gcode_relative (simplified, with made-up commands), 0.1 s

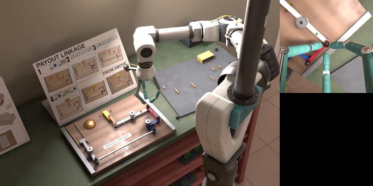R 479 -169 93, 0 0 -100, -7 -100 0, 19, tips 0 -16 200, 14 8 200, -14 8 200. Base. Camera -380 804 1395, 49 -53 -70, -76 -65 -4

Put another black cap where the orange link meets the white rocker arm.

G91 G1 X-1.7 Y0.6 Z0.1 A0.0 B0.0 C0.0 S19.5
M100 (base) 3.6 -1.5 0.0
